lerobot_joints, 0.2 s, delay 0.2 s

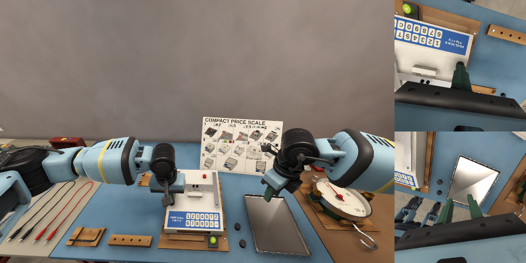R joints 98 55 -88 122 -92 90 -144, 379 -237 185, 1 0 -100, 51 -86 0, 33. L joints 92 32 -94 111 81 -85 -101, 392 109 117, 0 0 -100, 0 100 0, 0. Torso joints 507. Base. Camera 116 3 602, 84 3 -55, 3 -100 0
{"right_j1.pos": 97.5, "right_j2.pos": 55.1, "right_j3.pos": -88.2, "right_j4.pos": 121.8, "right_j5.pos": -91.7, "right_j6.pos": 90.3, "right_j7.pos": -143.8, "right_grip.pos": 30, "left_j1.pos": 92.5, "left_j2.pos": 32.4, "left_j3.pos": -94.1, "left_j4.pos": 111.3, "left_j5.pos": 81.2, "left_j6.pos": -84.6, "left_j7.pos": -100.6, "left_grip.pos": 0, "t1.pos": 507.2, "forward.pos": 0.0, "left.pos": 0.0, "turn_left.pos": 0.0}

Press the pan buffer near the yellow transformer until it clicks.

{"right_j1.pos": 97.5, "right_j2.pos": 55.0, "right_j3.pos": -88.2, "right_j4.pos": 121.5, "right_j5.pos": -91.6, "right_j6.pos": 90.3, "right_j7.pos": -144.0, "right_grip.pos": 30, "left_j1.pos": 91.1, "left_j2.pos": 32.1, "left_j3.pos": -95.0, "left_j4.pos": 110.3, "left_j5.pos": 79.7, "left_j6.pos": -83.5, "left_j7.pos": -101.0, "left_grip.pos": 0, "t1.pos": 507.0, "forward.pos": -0.1, "left.pos": 0.0, "turn_left.pos": 0.0}
